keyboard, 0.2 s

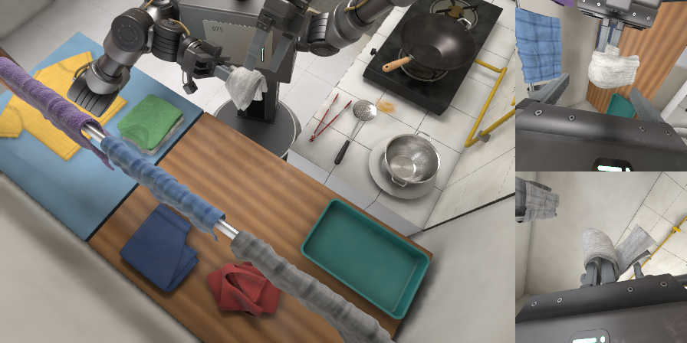R -40 540 425, 81 0 -58, 44 65 62, 4. L 7 502 442, -41 70 -58, 41 71 57, 110. Base. Camera 1751, -1 93 38, 100 1 0

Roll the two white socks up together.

R> x4 L> a5 f14 s7
